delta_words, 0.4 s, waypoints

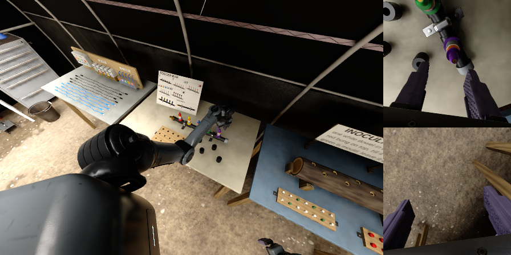R 343 794 -140, 0 100 0, -29 0 96, 94. L 204 735 503, 0 100 0, 92 0 39, 48. Base. Head 73 55. Camera 1720, 0 82 58, 100 0 0

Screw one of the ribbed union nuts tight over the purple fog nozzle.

R near 1 L left 4 down 17 near 80 ccw 37 B500500500
